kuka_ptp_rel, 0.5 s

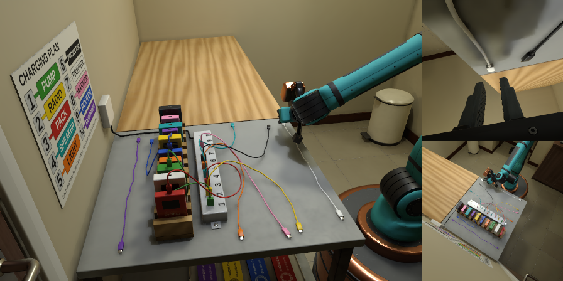R joints 6 -17 138 -61 67 113, 428 -218 844, 2 -81 -59, 100 3 0, 21. Base. Camera 774 774 1399, -6 -85 -53, -99 10 -4

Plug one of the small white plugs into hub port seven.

PTP_REL {A1 2.38, A2 1.75, A3 1.48, A4 -2.21, A5 -3.11, A6 2.83}
